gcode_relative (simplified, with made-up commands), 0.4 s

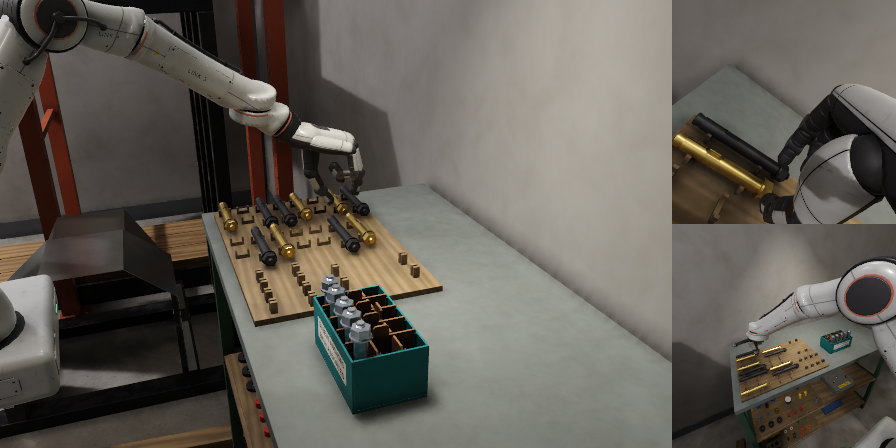R 794 207 72, 22 -3 -98, 97 -9 22, 22, tips 21 36 176, 21 97 178, 9 62 105, -14 57 94, -30 55 84. Base. Camera 284 -982 553, 35 85 -40, 92 -39 -3

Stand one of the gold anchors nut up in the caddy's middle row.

G91 G1 X-1.5 Y-1.0 Z-7.2 A0.3 B-0.1 C0.3 S17.0
M100 (thumb) -0.1 4.1 0.0
M100 (index) 0.2 -2.3 0.1
